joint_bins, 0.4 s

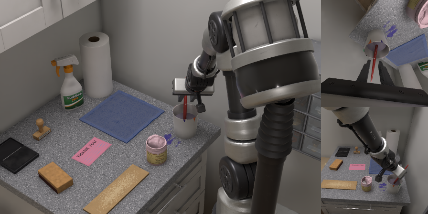R joints 34 18 -5 129 11 -6 1, 435 -345 1039, 47 -43 -78, 75 65 9, 30. Torso joints 263. Camera -378 891 2149, 47 -63 -61, -81 -59 -1

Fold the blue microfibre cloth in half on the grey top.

128 128 128 128 128 128 128 80 128
